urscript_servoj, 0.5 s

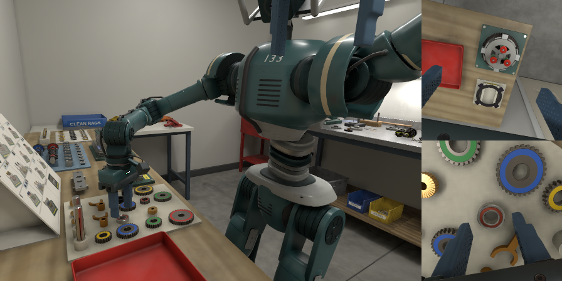R joints 61 34 -78 97 65 -88 109, 447 -135 39, 0 -1 -100, 74 68 0, 47. L joints 5 126 29 117 -42 99 -141, 289 300 433, 0 0 -100, 0 100 0, 110. Torso joints 476. Base. Camera 564 515 379, -50 -83 -23, -86 51 3
servoj([1.0636, 0.5956, -1.3658, 1.6973, 1.1413, -1.5365, 1.8958]) # right
rq_move(146) # right
servoj([0.0845, 2.1926, 0.5058, 2.0466, -0.7411, 1.7195, -2.4597]) # left
rq_move(0) # left
set_torso([0.476])
set_base([0.000, 0.000, 0.0000])

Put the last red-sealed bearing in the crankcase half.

servoj([1.0284, 0.5895, -1.3769, 1.6696, 1.1103, -1.4919, 1.8815]) # right
rq_move(239) # right
set_base([0.000, 0.000, 0.0001])
